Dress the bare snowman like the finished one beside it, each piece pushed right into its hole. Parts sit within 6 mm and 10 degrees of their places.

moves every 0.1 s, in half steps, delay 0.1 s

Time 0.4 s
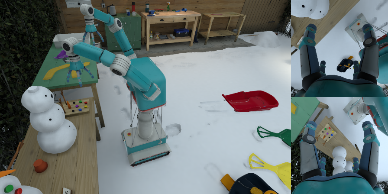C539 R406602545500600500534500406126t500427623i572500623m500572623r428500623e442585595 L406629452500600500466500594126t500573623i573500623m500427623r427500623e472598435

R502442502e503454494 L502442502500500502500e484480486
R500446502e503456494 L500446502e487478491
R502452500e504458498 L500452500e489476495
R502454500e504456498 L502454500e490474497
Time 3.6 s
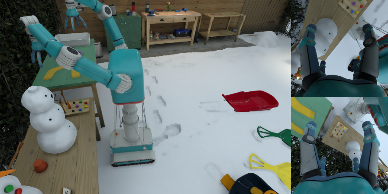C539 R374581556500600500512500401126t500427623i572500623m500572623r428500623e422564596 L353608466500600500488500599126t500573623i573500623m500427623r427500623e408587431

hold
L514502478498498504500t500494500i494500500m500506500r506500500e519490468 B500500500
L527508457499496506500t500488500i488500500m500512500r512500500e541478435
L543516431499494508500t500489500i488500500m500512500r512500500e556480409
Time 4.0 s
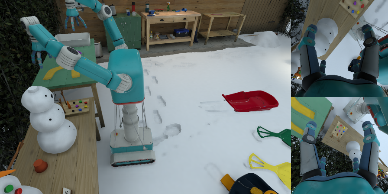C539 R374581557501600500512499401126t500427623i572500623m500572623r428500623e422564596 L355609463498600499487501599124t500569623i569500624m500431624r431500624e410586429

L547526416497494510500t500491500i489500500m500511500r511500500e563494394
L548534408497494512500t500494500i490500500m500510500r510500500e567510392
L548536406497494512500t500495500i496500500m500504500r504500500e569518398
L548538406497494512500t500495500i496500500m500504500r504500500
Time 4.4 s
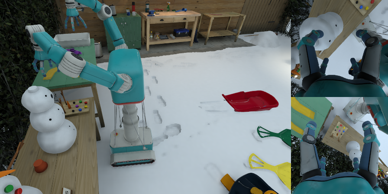C539 R374581556500600500512500401126t500427623i572500623m500572623r428500623e422564596 L365616442489599497482501598097t500556624i554500624m500446624r446500624e426586402

L544542407497492512500t500502500
L540548407499492512500t500500501i490500500m500510500r510500500
L538552407499490510500t500497500i498500500m500502500r502500500
L534554410499490512500i496500500m500504500r504500500
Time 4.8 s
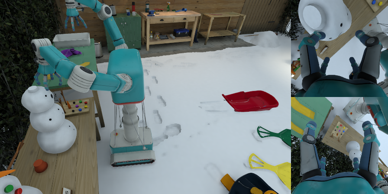C539 R374581556500600500512500401126t500427623i572500623m500572623r428500623e422564597 L374627422480598495476500597090t500555624i549500624m500451624r451500624e442594385

L531558412501490512500t500497499i503500500m500497500r497500500
L527562415501488512500
L523566415501488512500
L515570420503488512500
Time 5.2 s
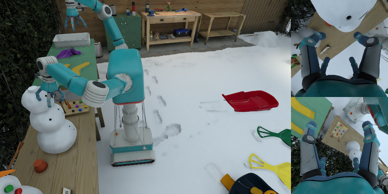C539 R374581556500600500512500401126t500427623i572500623m500572623r428500623e422564597 L379641403472596494468496595089t500552623i551500624m500449624r449500624e458605375

L512576422504486514500
L506580425504484514500
L500584430505484511500
L491588437505486509500
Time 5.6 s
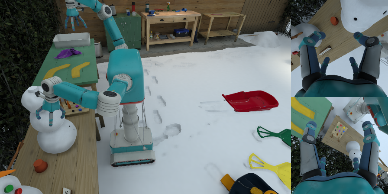C539 R374581556500600500512500401126t500427623i572500623m500572623r428500623e422564597 L380656389464593494459490591090t500552623i551500624m500449624r449500624e468612372

L484592443505486509500
L478594450507484509500
L473594457507484509500
L466596466507486507500
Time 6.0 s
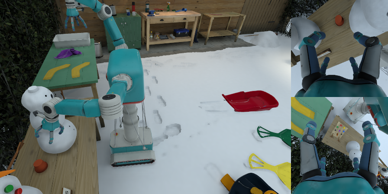C539 R374581556500600500512500401126t500427623i572500623m500572623r428500623e422564597 L375679376458591494449482584090t500552623i551500624m500449624r449500624e468616371

L461596472507486505500e440508501
L455596479508486503500
L450592485506488503500
L447594494506488501500
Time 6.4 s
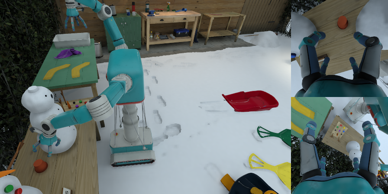C539 R374581556500600500512500401126t500427623i572500623m500572623r428500623e422564596 L365701371456590495442476578090t500552623i551500624m500449624r449500624e453619371

L444592500508488499500
L440590505508490499500
L437588509506490499500
L437582515506490497500
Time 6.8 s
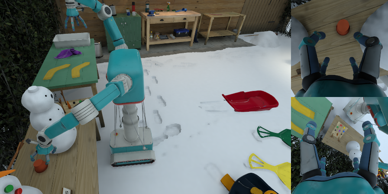C539 R374581556500600500512500401126t500427623i572500623m500572623r428500623e422564596 L352721371458591496435473571090t500552623i551500624m500449624r449500624e434630375

L440576519506492497500
L451560515504494498500
L467542510502494500500
L484518504
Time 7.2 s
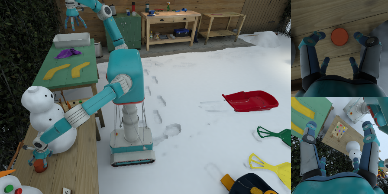C539 R374581556500600500512500401126t500427623i572500623m500572623r428500623e422564596 L342734374460592497431472567090t500552623i551500624m500449624r449500624e423641380

hold
L502496500
hold
hold
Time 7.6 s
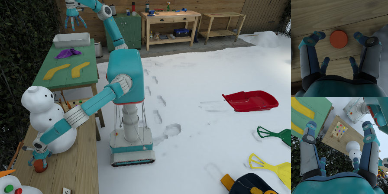C539 R374581556500600500512500401126t500427623i572500623m500572623r428500623e422564596 L341736375459591497431471566090t500552623i551500624m500449624r449500624e421644382

hold
L502494500
hold
L502494500
L502496500
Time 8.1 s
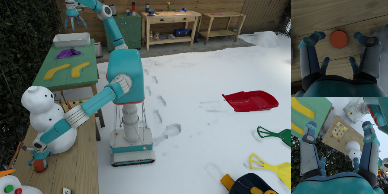C539 R374581556500600500512500401126t500427623i572500623m500572623r428500623e422564596 L341735375459591497431471566090t500552623i551500624m500449624r449500624e421644382

hold
hold
L492514499
L482530498
L477540496
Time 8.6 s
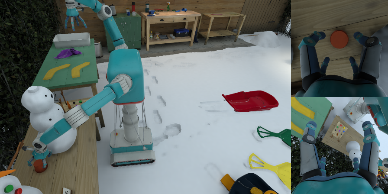C539 R374581556500600500512500401126t500427623i572500623m500572623r428500623e422564596 L340736374459591497431471566090t500552623i551500624m500449624r449500624e420645382

L477540496
L482538498
L486532500
L494518501
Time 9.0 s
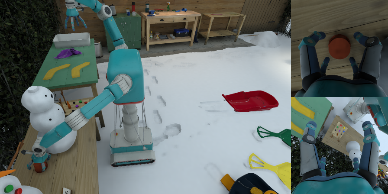C539 R374581556500600500512500401126t500427623i572500623m500572623r428500623e422564596 L335746374460591497431471566090t500552623i551500624m500449624r449500624e416656388

hold
L500496500500500500500
L500496500
hold
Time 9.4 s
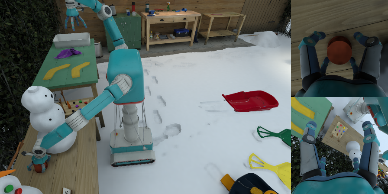C539 R374581556500600500512500401126t500427623i572500623m500572623r428500623e422564596 L334748374460591497431471567090t500552623i551500624m500449624r449500624e415659390

Lt500495500i497500500m500503500r503500500
Lt500487500i489500500m500511500r511500500
hold
Lt500491500i489500500m500511500r511500500
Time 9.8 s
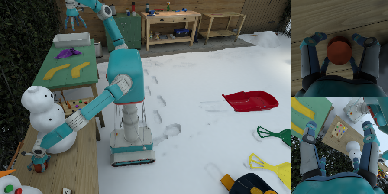C539 R374581556500600500512500401126t500427623i572500623m500572623r428500623e422564596 L334748374460591497431472567076t500544623i546500624m500454624r454500624e415659390

Lt500489500i488500500m500512500r512500500
Lt500495500i494500499m500501499r501500499
Lt500498499i496500498m500505498r505500498
Lt500496498i492500497m500510497r509500497
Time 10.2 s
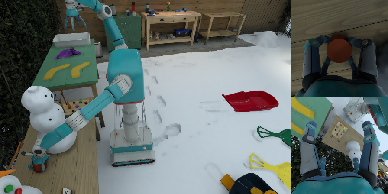C539 R374581556500600500512500401126t500427623i572500623m500572623r428500623e422564596 L334748374460591497431472567062t500536623i537500623m500460623r461500623e415659390

L502494500t500495498i491500498m500512498r511500498
L502478500t500490498i487500498m500515498r514500498
L504458500500502500500t500489498i486500497m500515497r515500497
L517442494496508502500t500488497i486500497r514500497e519438470
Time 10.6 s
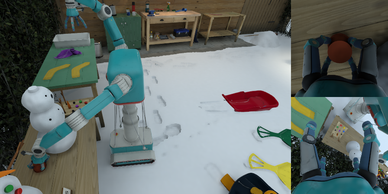C539 R374581556500600500512500401126t500427623i572500623m500572623r428500623e422564596 L334746374460591497431472567056t500535623i535500623m500466623r465500622e415658389

L533432486491512507500t500487497i485500496m500513497r514500497
L548420483489516509500
L559412485487518508500
L561404491487520508500
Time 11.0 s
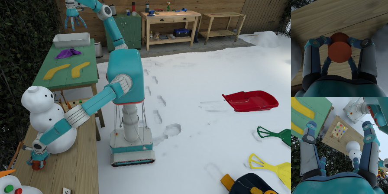C539 R374581556500600500512500401126t500427623i572500623m500572623r428500623e422564596 L344728370454589494441474576055t500535623i535500623m500466623r465500623e426637379

L558402496489520505500
L554402500490520503500
L551400502490520501500
L547398507490518499500i485501496r514501496
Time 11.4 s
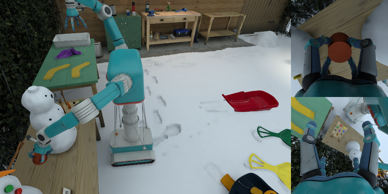C539 R374581556500600500512500401126t500427623i572500623m500572623r428500623e422564596 L354710370451587494452479585055t500535623i535500623m500466623r465500623e439625374

L544398511492518499500i485501496r514501496
L540396516494518497500i485502496r514502496
L536396518495518494500i485502496r514502496
L531394523495516492500i485502496r514502496
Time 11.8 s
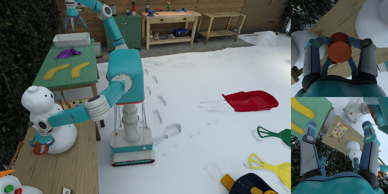C539 R374581556500600500512500401126t500427623i572500623m500572623r428500623e422564596 L364686373452588496465485593055t500535623i534500623m500466623r465500623e459617371

L527394527497516492500t500488496i485502496r514502496
L523394530497516492500i485502496r514502496
L522396532499514490500i485502496m501513496r514502496
L516396536501512488500i485503496m501513496r514503496
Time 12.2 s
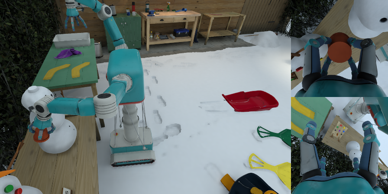C539 R374581556500600500512500401126t500427623i572500623m500572623r428500623e422564596 L369666378456590498474489596055t500535623i534500623m500466623r465500623e464614371

L513396541501512488500i485503496m501513496r514503496e485474510
L507396546503512488500i485503496m501513496r514503496e475468513
L503398548503510488500i485503496m501513496r513503496e466466516
L498402551505508487500i485503496m501513496r513503496
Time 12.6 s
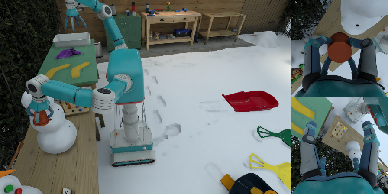C539 R374581556500600500512500401126t500427623i572500623m500572623r428500623e422564596 L372642389466594504483490598055t500535623i534500623m500466623r465500623e459607374

L492404553507506487500i485503496m501513496r513503496
L486406558507506487500i485503496m501512496r513503496
L479410563509504487500i485503496m501512496r513503496
L469420566509502489500i485503496m501512497r513503496
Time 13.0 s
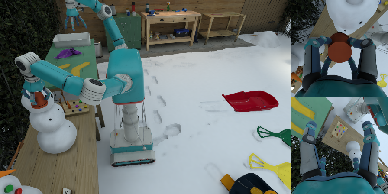C539 R374581556500600500512500401126t500427623i572500623m500572623r428500623e422564596 L369622402475596510486486598055t500535623i534500623m500466622r465500622e447599381

L461434563507502491500t500487496i485504496m501512497r513504496e435458553
L461456551505502493500i485504496m501512497r513504497
L468476536502502496500i485504496m501512497r513504497
L482490518t500488497i485504496m501512497r513504497
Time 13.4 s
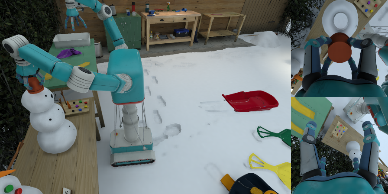C539 R374581556500600500512500401126t500427623i572500623m500572623r428500623e422564596 L361612413481597514486483598055t500535623i534500623m500466622r465500622e435592391

Li485504496m501512497r513504497
Li485504496m501512497r513504496
Lt500487496i485504496m501512497r513504497
Li485504496m501512497r513504497
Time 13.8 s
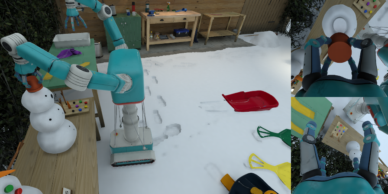C539 R374581556500600500512500401126t500427623i572500623m500572623r428500623e422564596 L360612413481597514487483598055t500535623i534500623m500466622r465500622e434592391

Li485504496m501512497r513504497
L493500507i485504496m501511497r513504497
L478506519i485504496m501511498r513504497
L465510528500500498500i485504496m501511498r513504497
L455514533i485504496m501511497r513504497
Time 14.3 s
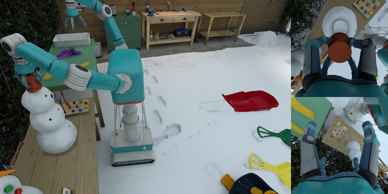C539 R374581556500600500512500401126t500427623i572500623m500572623r428500623e422564596 L358613415481597514486483598055t500535623i534500623m500466623r465500623e432592393

L459520531500500498500i485504496m501512497r513504497
L472526521500500498500i485504496m501511497r513505497
L485528512i485505496m501511497r513505497
L497528506i485505496m501511497r513505497
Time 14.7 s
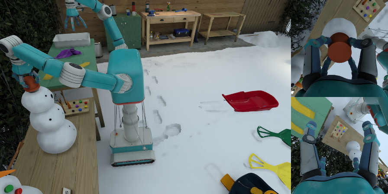C539 R374581556500600500512500401126t500427623i572500623m500572623r428500623e422564596 L349619421483598514486484598055t500534623i534500623m500466623r465500623e423593398

L502520502i485505496m501511497r513505497
Li485505496m501511497r513505497
Lt500488497i485505496m501511498r513505497
Li485505496m501511498r513505497
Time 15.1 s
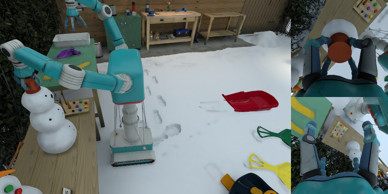C539 R374581556500600500512500401126t500427623i572500623m500572623r428500623e422564596 L348622422482597514486484598056t500535623i534500622m500466623r465500623e424594397

Li485505496m501511498r513505497
Lt500494499i492503499m501505499r507503499
L502498500t500499500i499500500m500501500r501500500
Lt500501500i501500500m500499500r499500500
L502498500t500502500i503500500m500497500r497500500
Lt500503500i503500500m500496500r496500500
Lt500508500i508500500m500491500r492500500
Lt500514500i514500500m500486500r486500500
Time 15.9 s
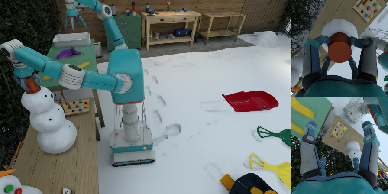C539 R374581556500600500512500401126t500427623i572500623m500572623r428500623e422564596 L349622422483598514486484598063t500538623i538500623m500462623r462500623e424594397

hold
L504484500m500492500
L506464497
L508448497
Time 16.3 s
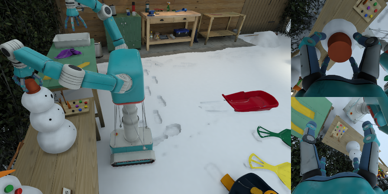C539 R374581556500600500512500401126t500427623i572500623m500572623r428500623e422564596 L349620421483598514486484598088t500551623i550500623m500450623r449500623e424593398

L510444499
L526448499
L550456500e535478490
L561464501
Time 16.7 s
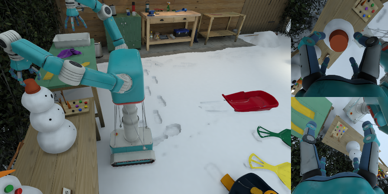C539 R374581556500600500512500401126t500427623i572500623m500572623r428500623e422564596 L353609421483598514486484598089t500551623i551500623m500449623r449500623e427589399

L554472500
L536482500
L516492500
hold
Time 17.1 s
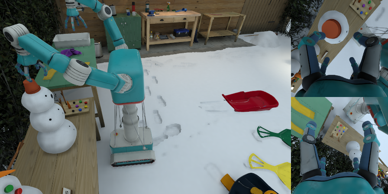C539 R374581556500600500512500401126t500427623i572500623m500572623r428500623e422564596 L362605421482597514486484598089t500551623i551500623m500449623r449500623e432588396

hold
hold
B494500502
B485500505
B474500510
